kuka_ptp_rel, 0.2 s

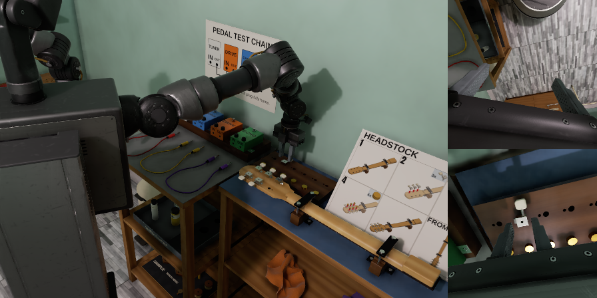R joints -26 107 -25 75 -41 27 -28, 284 -774 67, 0 0 -100, -90 -44 0, 32. L joints 129 -14 -128 98 -37 32 -156, 454 -52 211, 0 0 -100, 0 100 0, 110. Torso joints 777. Base. Camera -745 -138 829, 79 -30 -53, -33 -94 3

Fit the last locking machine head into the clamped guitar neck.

R: PTP_REL {A1 -0.30, A2 -0.08, A3 0.28, A4 0.01, A5 0.04, A6 -0.13, A7 0.06}
